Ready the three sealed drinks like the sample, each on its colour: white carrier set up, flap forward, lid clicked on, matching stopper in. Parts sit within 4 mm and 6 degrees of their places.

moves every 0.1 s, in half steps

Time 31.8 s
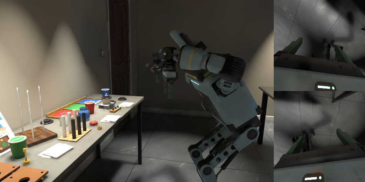C512 R544582711500600500495500600110e606527756 L541569524500600500494500600110e605530484

hold
R500502500 L500502500
Re499494501 Le501494499
R500502500e499486501 Le501486499
Re499478501 Le503480497
Re496476502 Le503480497
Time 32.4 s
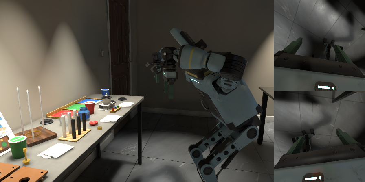C512 R544582711500600500495500600110e606524756 L541569524500600500494500600110e605528484

Re496474502 Le503476497
Re496474502 Le503476497
R500500500e497476500 L500500500e501480499
R500500500e497482500 Le501484499
R500498500e499490501 L500498500
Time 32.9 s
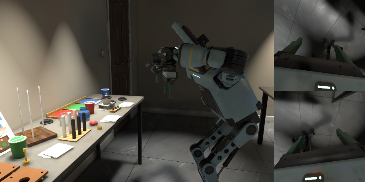C512 R544582711501600500495500600110e605518756 L541569524501600500494500600110e606522483

R500498500 L500498500
hold
hold
hold
hold
hold
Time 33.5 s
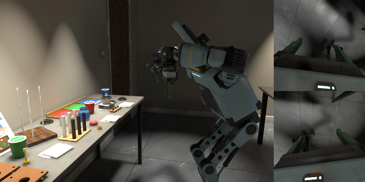C512 R544582711500600500495500600110e605518756 L541569524500600500494500600110e606521483

L501498496500496500500
L504498490500494500500
L505498486499492501500
L505498483499490501500e514498496
L506496478499488501500e520494496
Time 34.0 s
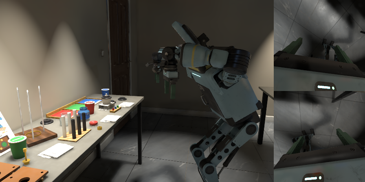C512 R544582711500600500495500600110e605518756 L542568520500600500487500599110e608522482

L509496475499484501500e520498496
L511498472499482501500e521502495
L513498471499480501500e522502493
L512498468499478501500e526504491
L514500467499476501500e526506491
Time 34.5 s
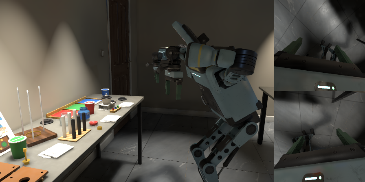C512 R544582711500600500495500600110e605517756 L545568513498600498469501595110e614522480

L518502465501476501500e529510491
L518502465501474501500e532510491
L518504465501472501500e529512491
L519506466501472501500e529516491
L520508469503472503500e531522490
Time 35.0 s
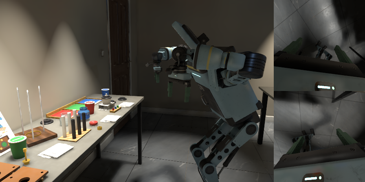C512 R544582711501600500495500600110e605518756 L550569503497600500446499584110e623525478

L520512472504470501500e529522491
L518514473506470500500e526522491
L517518475506472500500e524526492
L515518481506472500500e521530492
L513522488507472498500e518532492
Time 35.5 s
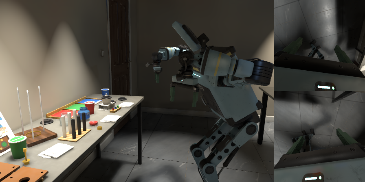C512 R544582711501600500495500600110e605518756 L555574497496600505426494567110e629533475

L511524491508474500500e514532494
L507524495508474500500e508534494
L504524498508476497500e503536494
L502524504508478497500e498534496
L498526509508478497500e496534496
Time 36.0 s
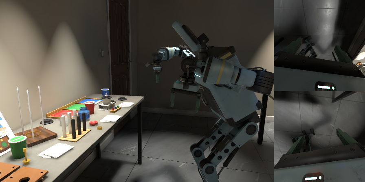C512 R544582711501600500495500600110e605518756 L556580497496599512412491547110e631542474

L495524514507480495500e491536495
L492522517505482497500e481532497
L488520519505484497500e482530500
L486516522504486496500e479528500
Re500488497 L484514524504486496500e475522501
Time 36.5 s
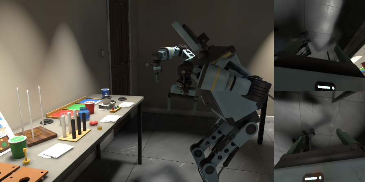C512 R543582711500600500495500600110e605517756 L553585503498599516406493533110e627551473

Re500504500 L484514526501488496500e473516500
L483510528500488497500e472516502
L482504529500488497500e469510502
L482504527498490496500e468506503
L481502524497492497500e470502503
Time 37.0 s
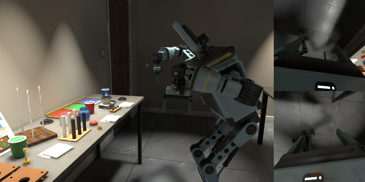C512 R544582711500600500495500600110e605518756 L548588510500599515403496523110e619554474

L484500524496492499500e472498504
L484498524494492497500e472500504
L484496521494492497500e472494504
L487496518494492497500e473492506
L488494516493494499500e476492506
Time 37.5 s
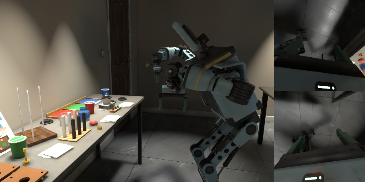C512 R544582711500600500495500600110e605518756 L545587515501600510401499516110e611553475

L489494515493494499500e480490504
L489494512494494500500e483486504
L491494510494494500500e486490504
L492494509494496500500e486490504
L493494507494496500500e485490505
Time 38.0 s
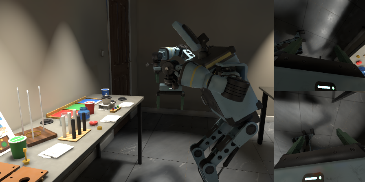C512 R544582711500600500495500600110e605517756 L542585518501600504401500511110e606550477

L493494505494496500500e490488502
L496496504494496500500
L497496503
L497498503
hold
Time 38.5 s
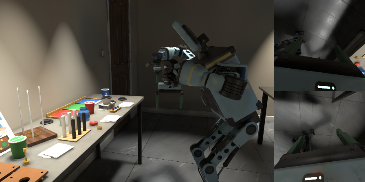C512 R544582711500600500495500600110e605518756 L541584519500600501400500509110e604548478

L500500500499498501500
hold
L500498500500500500500
hold
L500500500
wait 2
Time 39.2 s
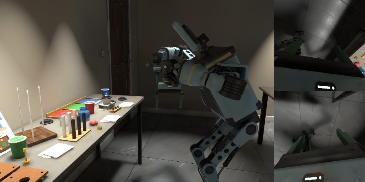C512 R544582711500600500495500600110e605518756 L541584519500600500400500508110e604548478

R501498501497502500500
R500498503496506502500e509506505
R502496504495508503500
R503496503492508503500e519510509
R503496503489510503500
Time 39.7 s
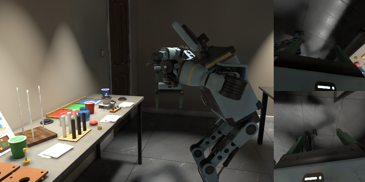C512 R544581712498600495500506600110e608520758 L541584519500600500400500508110e604548478

R501494501488510505500e522518512
R500494500486510504500
R500494497485512505500e522522512
R500494494482512505500
R500492492480512504500e519536515
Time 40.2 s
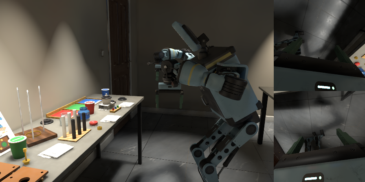C512 R544580711492598480510520597110e614527761 L541584519500600500400500508110e604549478

R498492487479512505500e516536512
R496492483476512506500e516540512
R496492478476510506500
R494490473475508504500e503544508
R491488468475506504500e500546508
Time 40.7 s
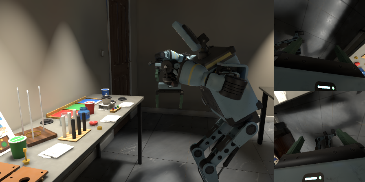C512 R543577705485591460518542589110e617538764 L541584519500600500400500508110e604548478

R489484464475504504500e492548506
R490482457473500503500e488546505
R489480452473498503500e479542500
R490478448476498503500e474544499
R491474447477496501500
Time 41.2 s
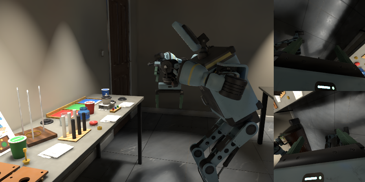C512 R540572693483578440516562577110e613550765 L541584519500600500400500508110e604548478

R491470444477494501500e461538495
R493468442480492501500e463512494
R497464438482490502500e460506491
R499464438483490501500e458510490
R502466440486490501500e454510486
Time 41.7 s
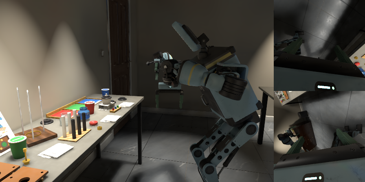C512 R539563677488567427510574566110e602556763 L541584519500600500400500508110e604549478

R504466445489488501500e458502487
R507466444490488499500e457498485
R508466449492488500500e458492484
R510472453494488500500e462490485
R510472456496490502500e464488484
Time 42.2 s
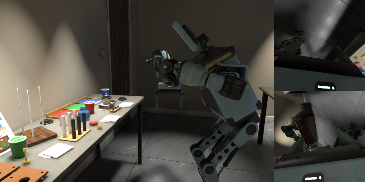C512 R541554663497562421503579562110e590555759 L541584519500600500400500508110e604549478

R510476458497490500500e466484483
R512478462500492500500e469486486
R512480468500492500500e475486489
R511484472500494500500e481488491
R509484478499494501500e485482489
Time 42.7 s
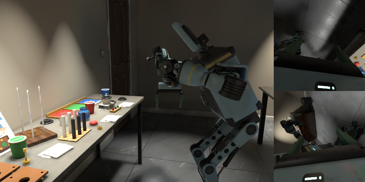C512 R544549654502561421499579561110e582551755 L541584519500600500400500508110e604549478

R508490483500496500500e488486492
R506494487500496500500e491492495
R504496490e491498495
Re497494497
R501500499
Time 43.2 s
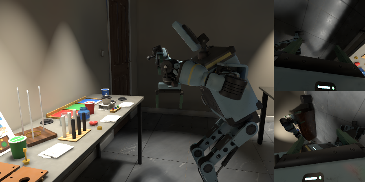C512 R546548652504561421497579561110e580549753 L541584519500600500400500508110e604548478

hold
hold
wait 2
B505502498
B512506495
B519509493
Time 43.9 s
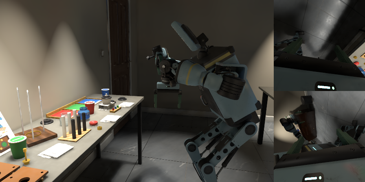C512 R543548651503561421497579561110e579549753 L537584519500600500400500509110e601548477

B526512490
B532516488
B538519485
B544521483
B550523480
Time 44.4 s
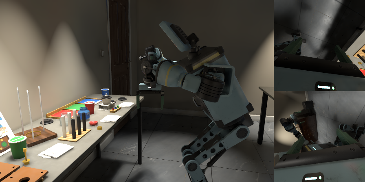C512 R526548646499561421501579561110e568549746 L512584514500600500401500514110e576548470

B554525479
R497500500 B558527478
B561528477
B563529475
B564530475
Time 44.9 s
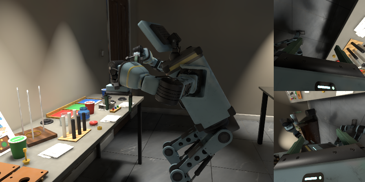C512 R496548641492561421506579561110e548549737 L471584510500600500403500523110e532548461

B565530475
B565530475
B564529475
B562528476
B560527477
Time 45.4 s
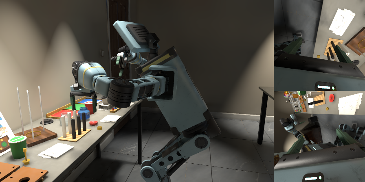C512 R464548638485561422512579560110e525549729 L428584510500600500405500532110e484548455

B556526478
B551524480
B546522482
B541520484
B535517486
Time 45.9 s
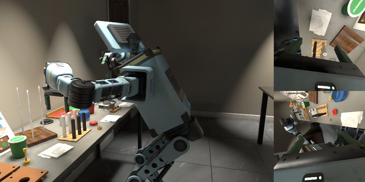C512 R441548637479561424516579559110e506549724 L395584513500600500408500539110e445548454

B530514488
B522510491
B515507494
B508504497
hold
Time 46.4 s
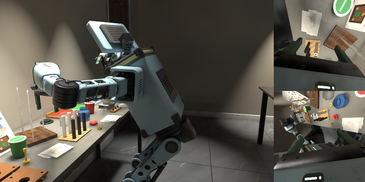C512 R432548638477561424518579559110e499549722 L384584514500600500409500541110e430548454

hold
hold
hold
hold
L499520480500500500460
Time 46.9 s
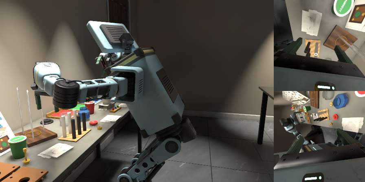C512 R433548638477561424517579559110e499549722 L384584514500600500409500541110e430548454

L500542457500500500460
L499562441500500500460
L499576435500500500460
L498586436500500500471
L498592442
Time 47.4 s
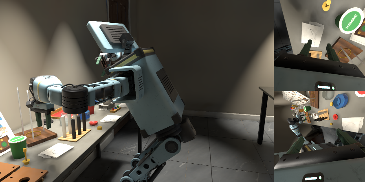C512 R433548638477561424517579559110e499549722 L384604498500600500409500541050e441552447

L500594443
L500588446
L499574453
L499556465
L499528483
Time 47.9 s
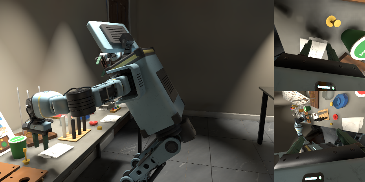C512 R432548638477561424517579559110e499549722 L384624486500600501409500541050e447554444

L500508494
hold
hold
L501522501
L502542504499502501500
L502548504
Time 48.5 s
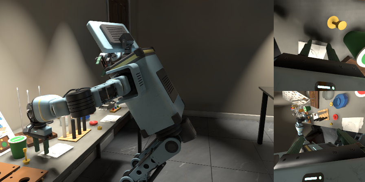C512 R433548638477561424517579559110e499549722 L384629486500600500409500542050e447555444

L500540503
L501530501
L501520501
L500510500
hold
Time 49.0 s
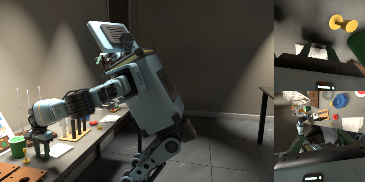C512 R433548638477561424517579559110e499549722 L384634487500600500409500542050e445556445

hold
L510508495
L518506492
L523504489
L523504489
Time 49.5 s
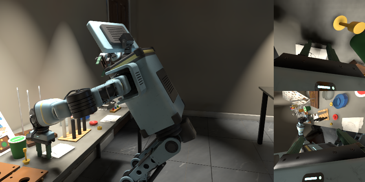C512 R433548638477561424517579559110e499549722 L387634485500600500409500542049e447555444

L518504492
L512500495
L511478497500496500500
L515452498500490500540
L530440500500478500540
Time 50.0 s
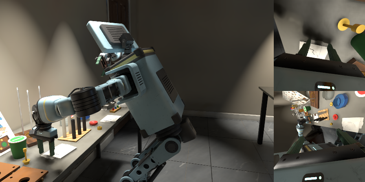C512 R432548638477561424517579559110e499549722 L391628484500600500407500537064e452553442

L540446501500472500540
L527468500500480500539
L510490501
hold
hold
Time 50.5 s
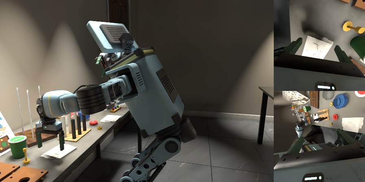C512 R432548638477561424517579559110e499549722 L396622484500600500403500525110e458551440

L500524500
L500548500501498499500
L500552500
L500544500
L501534501
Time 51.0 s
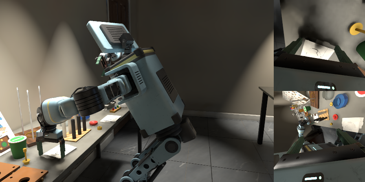C512 R432548638477561424517579559110e499549722 L396633484500600500403500524110e455552441

L500522500499500501493
L497512500
L496506502
hold
L497506500
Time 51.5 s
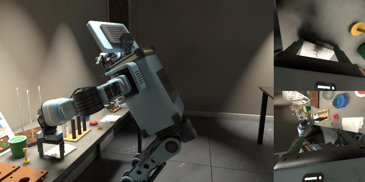C512 R433548638477561424517579559110e499549722 L396635485499600500403499524103e454553441

hold
hold
L497506500
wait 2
L497506500500500497497
L494504500500500494500
L494502500498500490500
L494502500497500489497
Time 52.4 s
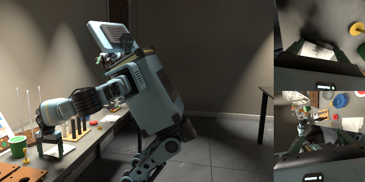C512 R433548638477561424517579559110e499549722 L395634485503600499403503524100e453553441

L496502502496500486500
L496502502496500483497
L494500500495500482500
L494502500495500482497
L494502500495500485500
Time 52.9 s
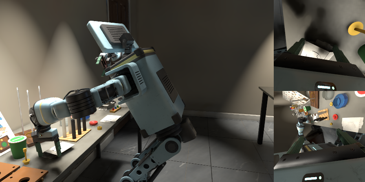C512 R433548638477561424517579559110e499549722 L394632485516599496404516524094e446556444

L496504502496500486497
L496506502498500487500
L496506502497502489497
L494508500497502492500
L497510500500500494497
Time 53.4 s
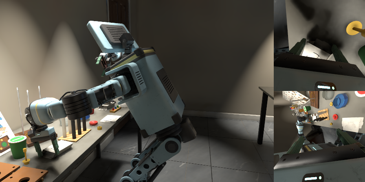C512 R433548638477561424517579559110e499549722 L392632485523597494406524524086e442558446

L497510500
L497512500500500500497
L497512500499500504500
L500514500500500506497
L497514500502500507500
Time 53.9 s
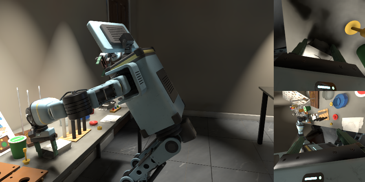C512 R433548638477561424517579559110e499549722 L392632486519598495405519524078e443558446

L500512500503500508497
L497512500503500511500
L500512500502500510497
L499512499502500510500
L500510500502500507497
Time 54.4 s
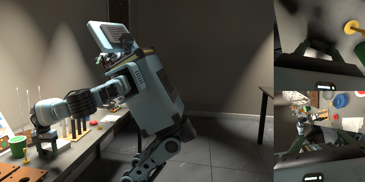C512 R433548638477561424517579559110e499549722 L391634486507600498403507524069e447556444

L499510499502500507500
L500508500500502506497
L500508500
hold
L501506501500500497500
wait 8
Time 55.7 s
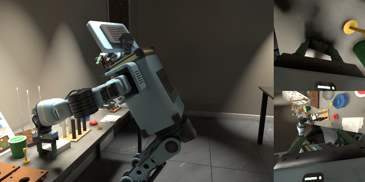C512 R433548638477561424517579559110e499549722 L391634486503600499403503524066e449555443

L513506498500500497524
L524506494500500497540
L528504493500500497537
L522504493
L512494495
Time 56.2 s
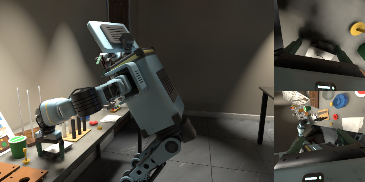C512 R433548638477561424517579559110e499549722 L396634485503600499403503524110e452554442

L503486500500502497500
L476486508504510501500
L456492517509516505500
L467496522516520503500
L491498522520522496500
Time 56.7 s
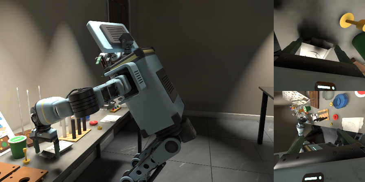C512 R432548638477561424517579559110e499549722 L390632488503600507407500536110e450554442

L507502519521518492500
L509504516521512492500
L505510510514506494500
L503514503
L501510501
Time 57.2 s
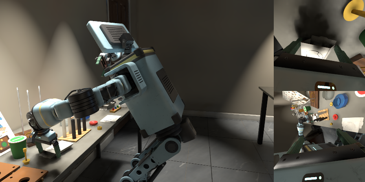C512 R432548638477561424517579559110e499549722 L391634491509598519410500544110e449555443

L500502500499500501472
L497498500
hold
L497500500
hold
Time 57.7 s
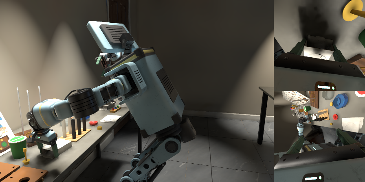C512 R433548638477561424517579559110e499549722 L391634491509598519410500544084e449555443

L499500501
L499500501500500500496
L500494500
L500468500501498499500
L501436501504498498500
L501406501508498497500
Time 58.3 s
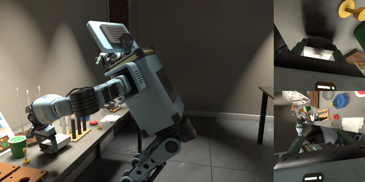C512 R432548638477561424517579559110e499549722 L391624491509597521410499543084e451554442

L502388507517498493500
L503382521522498490500
L505388542525496490500
L509414577525496490500
L513444608525496490500
